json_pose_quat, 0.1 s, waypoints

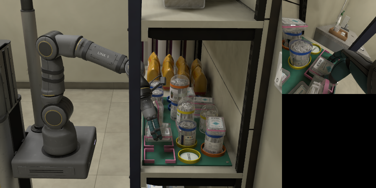R 436 -208 44, 35 -1 -94, 1 -100 1, 49, tips 12 9 104, 18 70 105, 3 71 105. Base. Camera 399 -1247 631, -2 92 -40, 100 2 0
{"arm": {"position": [0.436, -0.208, 0.044], "rotation": [0.003, 0.985, 0.004, 0.175], "gripper": 0.049, "thumb": [0.012, 0.009, 0.104], "index": [0.018, 0.070, 0.105], "middle": [0.003, 0.071, 0.105]}, "base": [0.000, 0.000, 0.000]}

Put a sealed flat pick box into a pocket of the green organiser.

{"arm": {"position": [0.437, -0.209, 0.032], "rotation": [0.003, 0.985, 0.005, 0.174], "gripper": 0.035, "thumb": [0.014, 0.023, 0.103], "index": [0.017, 0.060, 0.105], "middle": [0.003, 0.066, 0.105]}}
